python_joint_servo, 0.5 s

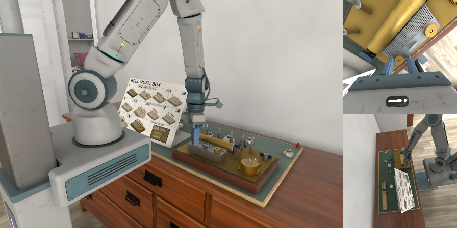R joints 52 32 29 135 -44 22 -123, 371 -161 104, 0 0 -100, -68 -74 1, 35. Torso joints 611. Base. Camera -273 -589 462, 72 62 -31, 65 -76 0
arm.servo_j([0.913, 0.564, 0.498, 2.355, -0.768, 0.383, -2.151])
arm.gripper.move(0.035)
torso.move(0.611)
base.move(0.000, 0.000, 0.000)

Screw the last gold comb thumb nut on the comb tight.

arm.servo_j([0.912, 0.563, 0.496, 2.355, -0.768, 0.382, -2.150])
arm.gripper.move(0.000)
